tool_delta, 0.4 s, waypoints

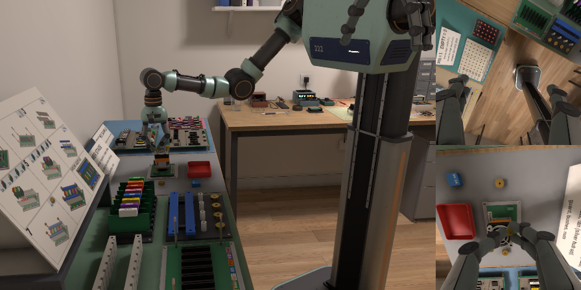R -218 417 1184, 0 100 0, -100 0 -10, 3, tips 0 -11 146, 12 8 147, -12 10 146. L 271 31 625, 0 100 0, -48 0 88, 126, tips 0 75 145, 12 -74 147, -12 -74 147. Base. Camera 526, 0 33 94, 100 0 0

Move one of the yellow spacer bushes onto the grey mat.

R500499487500500500497t500503499i500496499m500499500 L500500500 B499499500
